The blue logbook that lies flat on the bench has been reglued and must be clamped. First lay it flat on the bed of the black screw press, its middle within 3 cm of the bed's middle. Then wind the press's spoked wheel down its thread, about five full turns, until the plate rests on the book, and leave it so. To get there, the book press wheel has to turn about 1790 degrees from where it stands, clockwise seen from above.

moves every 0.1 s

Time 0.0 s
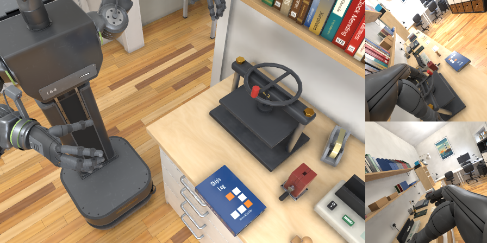C554 R456627332590526534539481410081t513490603i518589604m503590605r489590602l476588586e357677325 L515632450500600500437500578081t513510603i518411604m503410605r489410602l476412586e462614526

R499499501 L499499501
R499502500 L499502500
R499509500e500509500 L498509500e500509500
R498519500e499519500 L498518500e500518500
R498528501e499528501 L498527501e500527500
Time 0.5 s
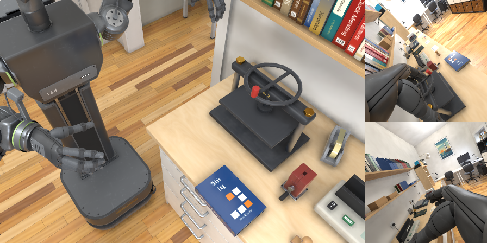C554 R456630332590526534539481410081t513490603i518589604m503590605r489590602l476588586e357679325 L515634450500600500437500578081t513510603i518411604m503410605r489410602l476412586e462616526

R498532501e498532501 L499532501e500530501
R499532501e498531501 L499532501e500530501
R499529501e499529501 L499530501e500529501
R499525501e501526500 L499525501e501526500
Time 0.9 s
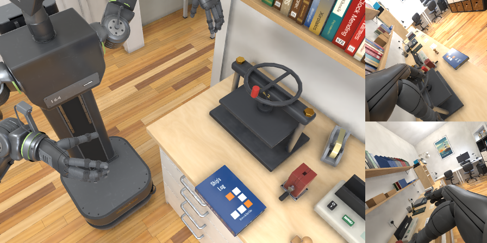C554 R456640332590526534539481410081t513490603i518589604m503590605r489590602l476588586e357689325 L515645450500600500437500578081t513510603i518411604m503410605r489410602l476412586e462626527

R498517500e503521498 L499518500e501522498
L499509500
hold
hold
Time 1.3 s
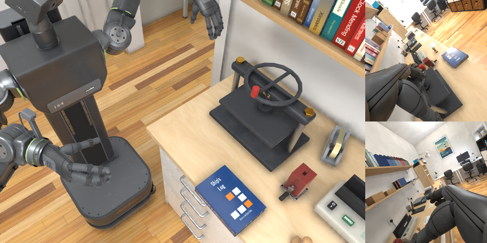C554 R456644332590526534539481410081t513490603i518589604m503590605r489590602l476588586e357694325 L515649450500600500437500578081t513510603i518411604m503410605r489410602l476412586e462631526

hold
R499500501 L499507491494504496500
L501514480488507493500
L502520472483510490500
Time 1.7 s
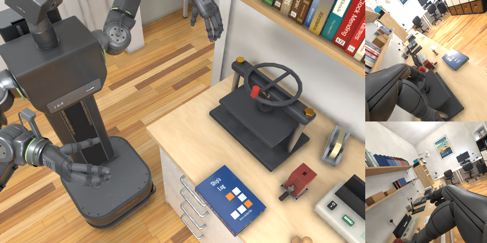C554 R455644332590526534539481410081t513490603i518589604m503590605r489590602l476588586e357694325 L515651447503600495440506580081t513510603i518411604m503410605r489410602l476412586e463634527

L503523468481511489500
L503524465481512488500
L503526461481511489500
L504530454481511490500
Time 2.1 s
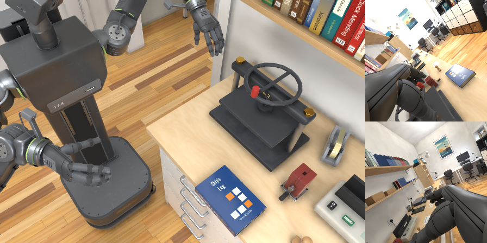C554 R456644332590526534539481410081t513490603i518589604m503590605r489590602l476588586e357694325 L518659436513596474452529583081t513510603i518411604m503410605r489410602l476412586e468644530

L504534449481510491500e526509491
L505537445482509493500
L506538443484507495500
L505539442487506497500e551512470
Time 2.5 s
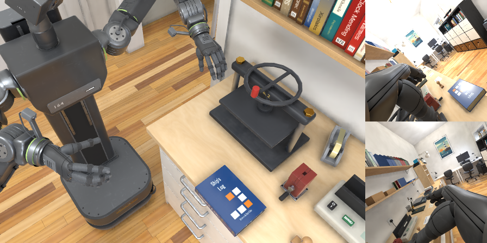C554 R456644332590526534539481410081t513490603i518589604m503590605r489590602l476588586e357694325 L520670418517588455463548579081t513510603i518411604m503410605r489410602l476412586e478645526

L504540441489505499500
L505539441491503502500
L507538440492500503500
L508537439495497505500
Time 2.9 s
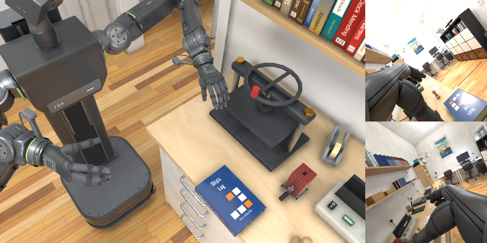C554 R456644332590526534539481410081t513490603i518589604m503590605r489590602l476588586e357694325 L522682398514583445466556576081t513510603i518411604m503410605r489410602l476412586e497660514

L508537439497495506500
L508537438500493508500
L508537439502491509500
L508537438504490510500
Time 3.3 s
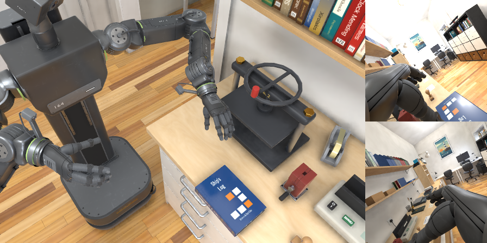C554 R456644332590526534539481410081t513490603i518589604m503590605r489590602l476588586e357694325 L525694379510583445457554573081t513510603i518411604m503410605r489410602l476412586e510682494

L508538439505489511500e511548424
L507538438506487512500e505540423
L507538438507486513500
L507537438509485513500
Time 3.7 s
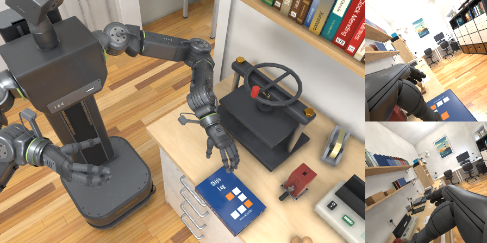C554 R456644332590526534539481410081t513490603i518589604m503590605r489590602l476588586e357694325 L528707359505587451442542569081t513510603i518411604m503410605r489410602l476412586e513696470

L508537439510484514500
L508538439510483514500
L508537440510483514500
L508538440511482514500
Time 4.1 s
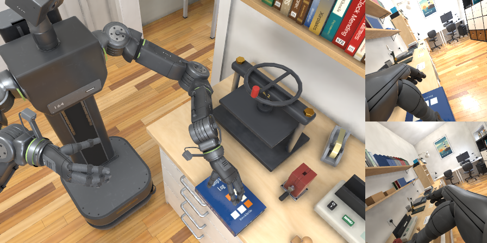C554 R456644332590526534539481410081t513490603i518589604m503590605r489590602l476588586e357694324 L531719339498592461425524562081t513510603i518411604m503410605r489410602l476412586e509701445

L507535444511483513500
L504525460508487509500
L501514479
hold
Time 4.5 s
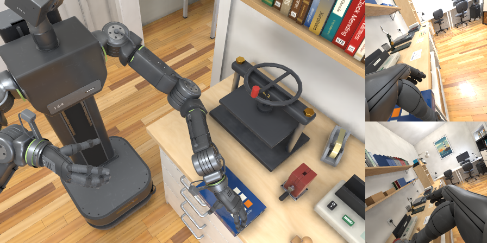C554 R455645332590526534539481410081t513490603i518589604m503590605r489590602l476588586e357694325 L532728324491595470415509552081t513510603i518411604m503410605r489410602l476412586e500699424

hold
hold
hold
L507511491
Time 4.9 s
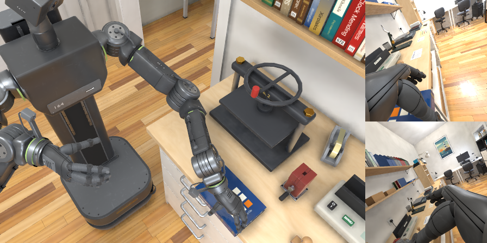C554 R455644332590526534539481410081t513490603i518589604m503590605r489590602l476588586e357694325 L532729324492595470414509551081t513510603i518411604m503410605r489410602l476412586e500699423

L514521483
L515530482
L511534487
L505532495
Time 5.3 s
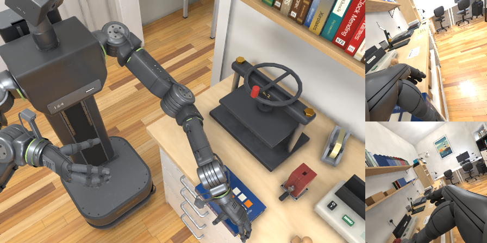C554 R455644332590526534539481410081t513490603i518589604m503590605r489590602l476588586e357694325 L537737318491595470414508551081t513510603i518411604m503410605r489410602l476412586e494697415

L500528501
L495520506
L491512508
L485506507
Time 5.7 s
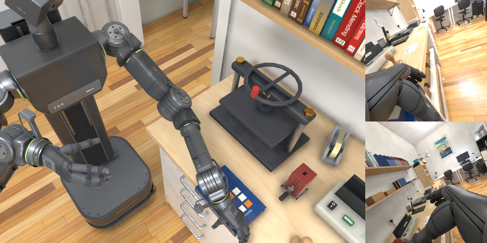C554 R455644332590526534539481410081t513490603i518589604m503590605r489590602l476588586e357694325 L536745319492595470414509551081t513510603i518411604m503410605r489410602l477412585e493700415

L481503506e505508511
L476502505e504508510
L475501505l499502502
L476501505l499503502
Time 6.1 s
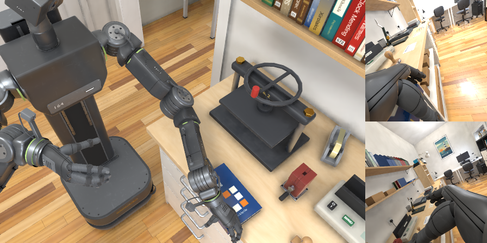C554 R455644332590526534539481410081t513490603i518589604m503590605r489590602l476588586e357694325 L530745320493595470414509551081t513510603i518411604m503410605r489410602l477410584e494703419

L479501505l499504502
L485500504
hold
Ll498501501
